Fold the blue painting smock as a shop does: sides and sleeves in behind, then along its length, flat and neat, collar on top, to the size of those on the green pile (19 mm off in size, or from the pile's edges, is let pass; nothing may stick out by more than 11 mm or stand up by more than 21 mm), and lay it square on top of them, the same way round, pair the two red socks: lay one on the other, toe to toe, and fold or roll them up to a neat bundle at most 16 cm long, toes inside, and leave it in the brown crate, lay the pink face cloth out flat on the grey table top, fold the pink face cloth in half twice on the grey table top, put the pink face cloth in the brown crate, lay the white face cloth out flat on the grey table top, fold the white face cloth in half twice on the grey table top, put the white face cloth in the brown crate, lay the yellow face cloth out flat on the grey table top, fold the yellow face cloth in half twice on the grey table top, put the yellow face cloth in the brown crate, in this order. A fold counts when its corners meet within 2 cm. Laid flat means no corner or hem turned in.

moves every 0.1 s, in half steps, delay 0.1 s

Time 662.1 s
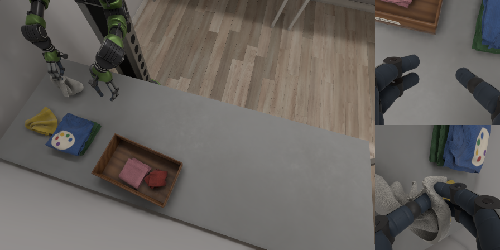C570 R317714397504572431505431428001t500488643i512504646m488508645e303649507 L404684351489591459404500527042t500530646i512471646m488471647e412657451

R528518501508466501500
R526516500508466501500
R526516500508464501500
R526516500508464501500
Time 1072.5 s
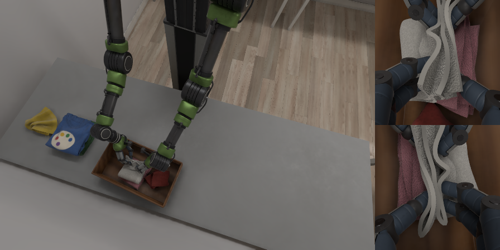C570 R419747284527567431466439428007t500487647i512512647m488510647e420667387 L435747276429566478534561572008t500514645i512488646m488489646e509664345

hold
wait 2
Rt500507496i500498498m500497498 L502498500t500497498i500501499m500500499
R500498500t500492498i500510499m500511499 Lt500509500i500489501m500489501
Rt500483499i500518500m500520500 Lt500517501i500482501m500481501
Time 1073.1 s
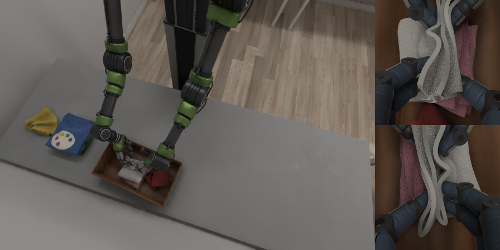C570 R418747284528567431466440428008t500486647i512512647m488510647e419667387 L435747276429567478534560572010t500515645i512488646m488488646e508664344

Rt500482499i500519500m500521500 Lt500517501i500481501m500481501
Rt500485500m500515500 Li500487500m500487500
Rt500494500i500506500m500506500 Lt500505500i500495500m500495500
Rt500499500i500501500 Lt500501500
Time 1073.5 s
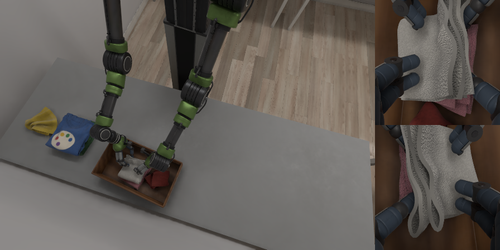C570 R418747284528567431466440428044t500469645i512530647m488530647e419667387 L435747276429567478534560572044t500531646i512470647m488470647e508664344

hold
R500496500 L500496500
R500494500 L498494498
R498494498 L499494496
R498494498 L498494498
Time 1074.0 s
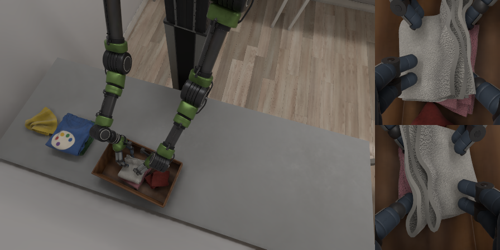C570 R418747284528567431466440428046t500468646i512531647m488531647e419667387 L435747275429567478534560572046t500532646i512469647m488469647e508664344

R499494496 L498494498
R499492496 L498492498
R499492496 L498492498
R499492496 L499492496
